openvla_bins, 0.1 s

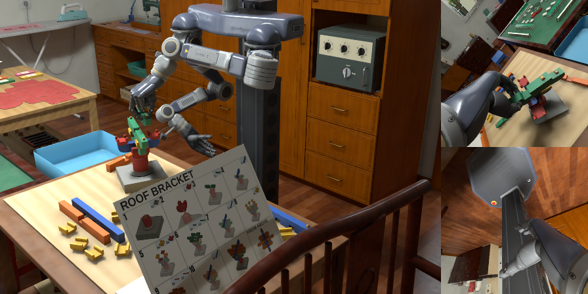R -41 -3 2124, 92 25 -30, 6 67 74, 96, tips 15 -12 123, 21 106 124, 4 106 125, -13 107 122, -28 104 102. L -249 -105 1649, 3 92 40, 93 -17 33, 14, tips 16 -32 124, 24 -62 125, 7 -61 125, -10 -43 56, -22 -42 51. Base. Camera 1606, -3 -92 -40

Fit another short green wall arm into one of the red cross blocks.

128 128 128 128 128 128 255 128 128 128 128 128 128 128 128 128 128 128 128 128 128 128 116 131 122 128 128 128 0 128 128 128 128 128 128 128 128 128 128 128 128 128 128 128 128 128 128
